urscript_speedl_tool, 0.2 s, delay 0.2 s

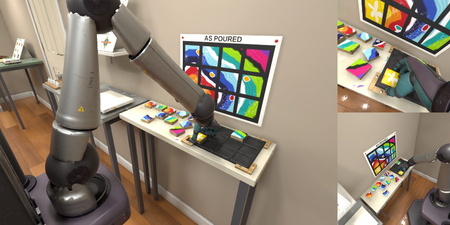R 114 414 608, -21 96 18, 68 1 74, 38, tips 15 11 124, 15 84 125, 6 43 72, -10 40 62, -21 39 56. Base. Camera 437, -1 45 89, 100 2 0

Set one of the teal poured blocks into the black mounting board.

speedl(in_tool([0.033, 0.003, -0.052, 0.00, 0.00, 0.00]), a=5)
rq_move(157)
set_thumb([0.000, 0.000, 0.000])
set_index([0.000, 0.000, 0.000])
set_middle([0.000, 0.000, 0.000])
set_ring([0.000, 0.000, 0.010])
set_little([0.000, 0.000, 0.000])
set_base([0.000, 0.000, 0.00])
